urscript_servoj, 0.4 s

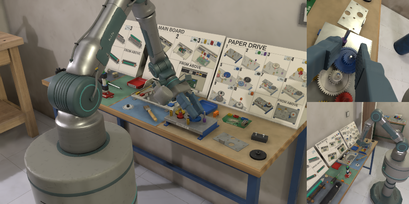R joints 15 44 118 -63 60 -33, 381 -293 70, -41 -69 -60, -90 39 17, 27. Torso joints 219. Base. Camera -778 -559 741, 83 31 -46, 33 -94 -6
servoj([0.2650, 0.7600, 2.0543, -1.0962, 1.0482, -0.5747])
rq_move(178)
set_torso([0.219])
set_base([0.000, 0.000, 0.0000])

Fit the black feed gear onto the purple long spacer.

servoj([0.2646, 0.7475, 2.0573, -1.0906, 1.0527, -0.5844])
rq_move(192)
set_base([0.000, 0.000, -0.0001])
